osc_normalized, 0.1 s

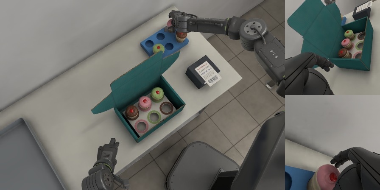R 660 -472 84, 9 -10 -99, 66 -74 14, 69, tips 13 -1 105, 20 81 105, 6 80 105, -8 34 55, -18 33 50. L 499 239 238, 0 0 -100, -47 88 0, 79, tips 13 7 104, 20 -85 106, 5 -85 106, -8 -34 56, -18 -32 50. Base. Camera 371 253 1139, 18 -28 -94, -83 -55 1

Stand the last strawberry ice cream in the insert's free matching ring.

[0.000, 0.000, 0.000, 0.000, 0.000, 0.000, -0.71, 0.000, 0.000, 0.000, 0.000, 0.000, 0.000, 0.000, 0.000, 0.000, 0.000, 0.000, 0.000, 0.000, 0.000, 0.000, 0.000, 0.000, 0.000, 0.000, 0.000, 0.000, -0.96, 0.000, 0.000, 0.000, 0.000, 0.000, 0.000, 0.000, 0.000, 0.000, 0.000, 0.000, 0.000, 0.000, 0.000, 0.000, 0.000, 0.000, 0.000]
